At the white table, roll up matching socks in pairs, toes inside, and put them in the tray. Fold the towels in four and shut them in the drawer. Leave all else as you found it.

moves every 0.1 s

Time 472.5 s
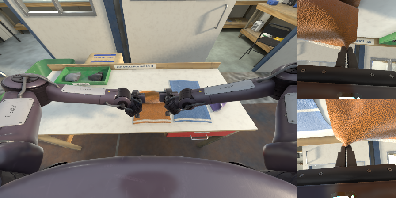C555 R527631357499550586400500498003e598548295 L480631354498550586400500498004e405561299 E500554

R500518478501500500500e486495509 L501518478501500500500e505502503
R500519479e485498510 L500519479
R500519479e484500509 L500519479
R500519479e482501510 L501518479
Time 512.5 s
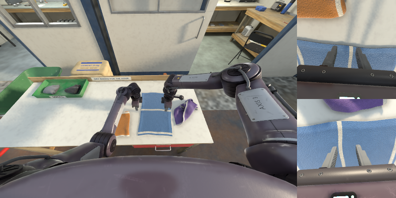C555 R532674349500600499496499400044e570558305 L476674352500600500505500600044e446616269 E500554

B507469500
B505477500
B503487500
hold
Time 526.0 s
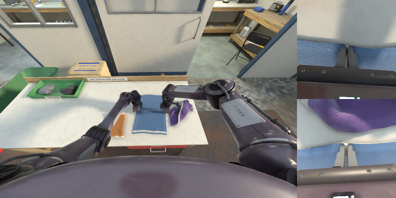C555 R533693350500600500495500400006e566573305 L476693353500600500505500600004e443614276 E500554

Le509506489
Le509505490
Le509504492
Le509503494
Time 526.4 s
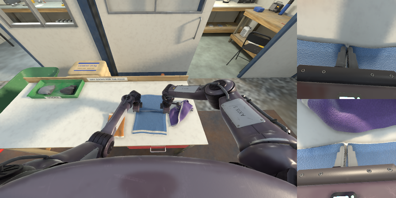C555 R533693350500600500495500400006e566573305 L475693353501600500505500600004e447616271 E500554

Le509502495
hold
R500499499 L499500497e506500498
R500495499 L499496497
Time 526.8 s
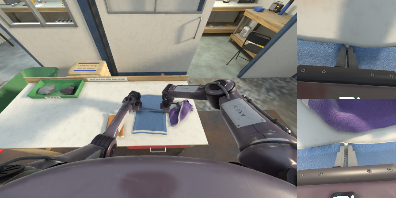C555 R533693349500600500495500400006e566573304 L475693353501600500505500600004e449618268 E500554

R501486498 L500487497
R500477498 L500478498
R500472499 L499472499
R500469500 L499469500501499500500
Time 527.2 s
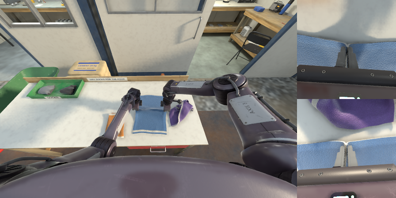C555 R533683349500600500495500400006e571567305 L475683352500600501505499600004e449619265 E500554

R501468501501500500500 L500468501
R500468502502499500500 L500468502501500500500
R500468503502500500500e507481501 L500468504502500500500
R501468504502500500500e506479500 L500468504503500500500
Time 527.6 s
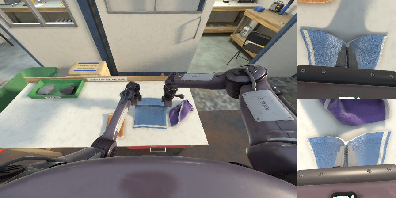C555 R533669351500600503495503400006e576558305 L475669354500600503505497600004e450619265 E500554

R500468505503500500500 L500468505503500500500
R500468505503500500500 L500468505503500500500
R500469506503500500500 L499469507503500500500
R501469509503500500500 L499469509503500500500
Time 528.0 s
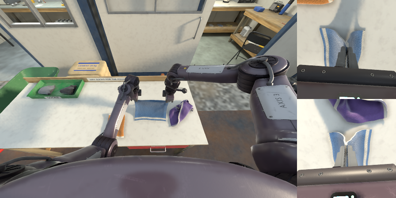C555 R533655354500600508495508400006e580550304 L476655357501600508505492600004e451618266 E500554

R500470511503500500500 L500470511503500500500
R500471512503500499500 L500471512503499500500
R500473511503500499500 L500473511503499500500
R500475509e496487500 L500475510503500500500
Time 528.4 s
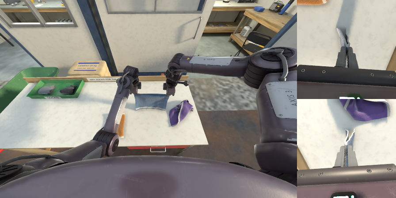C555 R534643359500599512495512401006e581544303 L476643363500599512504488599004e452615271 E500554

R500481507502500500500e496488500 L500481507503500500500
R500487504e496495501 L499488504
R500494501 L499494501
hold
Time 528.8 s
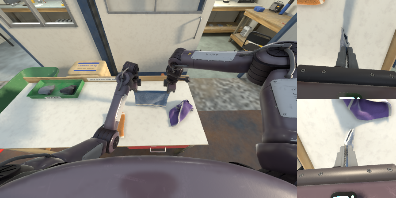C555 R534639362500599513495513401006e581540303 L476639365501599514504486599004e452614274 E500554

hold
L499499499
L499499499
hold
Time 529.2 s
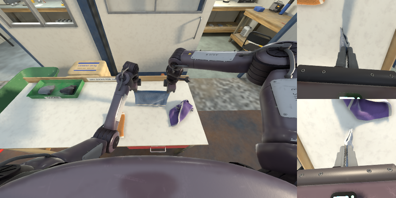C555 R534639361500599513495513401006e581541303 L476639365501599514504486599004e452613274 E500554

hold
hold
hold
hold
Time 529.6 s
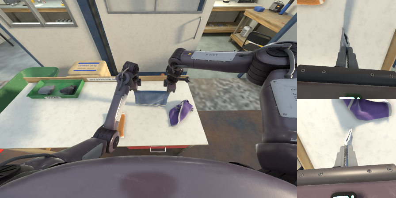C555 R534639361500599513495513401006e581541303 L476639365501599514504486599004e452613274 E500554

hold
hold
hold
hold
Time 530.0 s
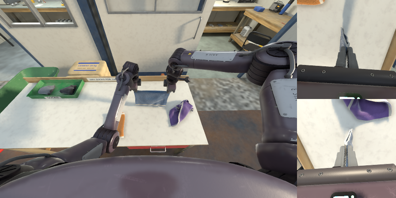C555 R534639361500599513495513401006e581541303 L476639365501599514504486599004e452613274 E500554

hold
hold
hold
hold
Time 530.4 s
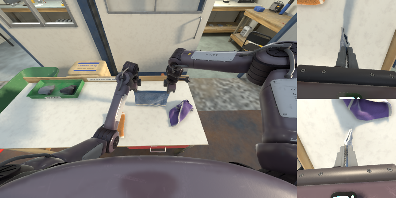C555 R534639361500599513495513401006e581541303 L476639365501599514504486599004e452613274 E500554

hold
hold
R498501496501500500500 L498502496501500500500
R497504493502500500500 L497505493502500500500
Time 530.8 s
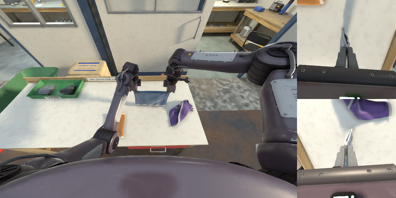C555 R533640361500599514495514401006e581541302 L476640364501599514504486599004e452614273 E500554

R495509487504500499500 L495509489504500500500
R493512483505500499500 L493513485505501500500
R492515480505500500500 L492515481505501500500
R494516479505500500500 L494515480505500500500
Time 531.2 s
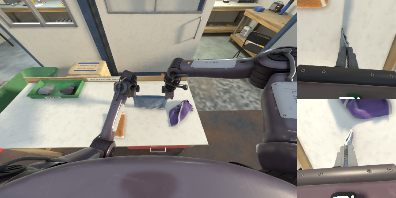C555 R531646354501598521495521402006e584543302 L473646357501598521505479598004e449619264 E500554

R496515479506500500500 L496515479506500500500
R498515478505500500500 L497516479506500499500
R499515478505500500500e504507499 L498516478505500499500
R499515478505500499500e501506500 L499515478505500500500
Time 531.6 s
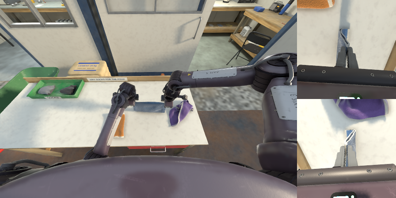C555 R530653345501596529495529404006e587547301 L472653349502596529505471596004e442624252 E500554

R499516478506500499500e501507499 L499515479506500500500
R499517478506500500500e503511499 L498516479506500500500
R499516479505500500500 L498517479505500500500
R499516480505500500500 L499517480505500499500
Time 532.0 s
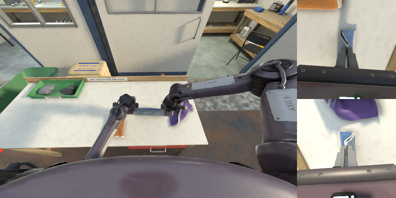C555 R530660336502593537496537407006e589551301 L472660340501593536505464593004e433625241 E500554

R499517480506500500500 L499518480506500499500
R499517480506500499500 L498517480506500500500
R498517480506500499500e499519499 L498517480506500500500e471493487
R499517480506500500500e503523496 L499517480506500500500e472492490
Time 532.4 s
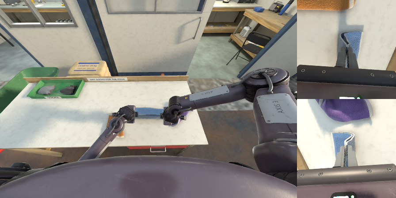C555 R529668328503589545496545411006e588558301 L471668331502590544504456589004e420623233 E500554

R500517479506500500500 L500517480506500500500e470489495
R500517480506500500500e492513502 L499517480506500500500e470487499
R498518480506500500500e488512504 L499517480507500499500e473487501
R498517480506500500500 L499517480507500499500e478489502
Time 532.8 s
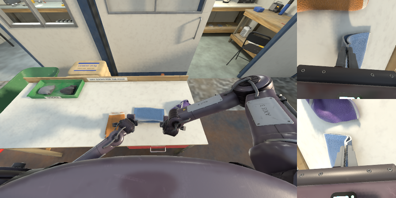C555 R529676319503585552496553415006e586565301 L471676323503585553504447585004e406617232 E500554

R499517480506500499500 L498517480506500500500e484491502
R500517480507500499500 L499517480506500500500
R500517480507500500500 L500517480507500500500
R500516480507500500500 L499517480507500500500
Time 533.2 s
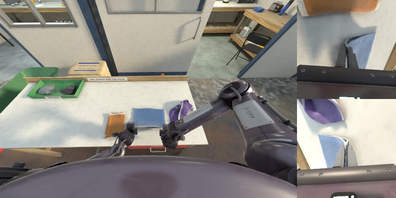C555 R528684311503579561496561421006e580572302 L470684315503580561504439579004e401614232 E500554

R500515481506500500500 L499516481507500500500
R500514483506500500500 L499515482506500500500
R500510487505500499500e481513500 L500511487505500500500
R500506492e486508500 L500506491503500500500
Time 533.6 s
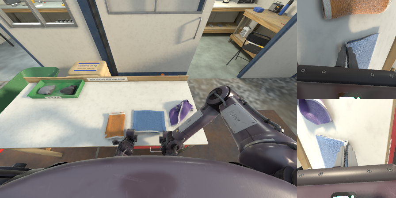C555 R528689305504574567497567426006e571579302 L470690308504574567504433574004e402614229 E500554

Re493503500 L500503495
R501501498
hold
R501499499501500500500
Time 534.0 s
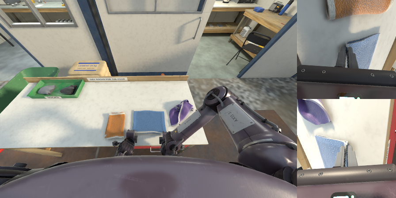C555 R528690304504574567497567426006e569580302 L470690307504574567504433574004e402614229 E500554

hold
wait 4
L500500500
hold
L501499500
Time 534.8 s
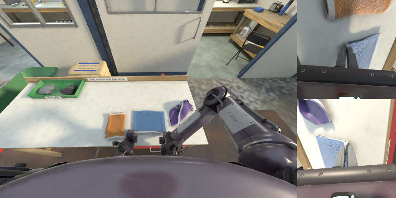C555 R528690304504574567497567426006e569580302 L470690308504574567504433574004e402614229 E500554

hold
hold
L500499499501500500500
hold
hold
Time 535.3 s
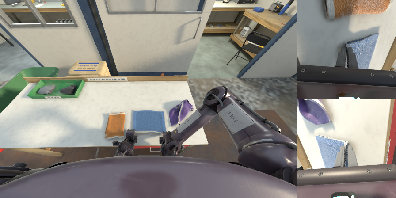C555 R528690304504574567497567426006e569580302 L470690308504574567504433574004e402614229 E500554

L500500499
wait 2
R500500499500501500517 L500497497501500500518
L500494496500500500500
hold
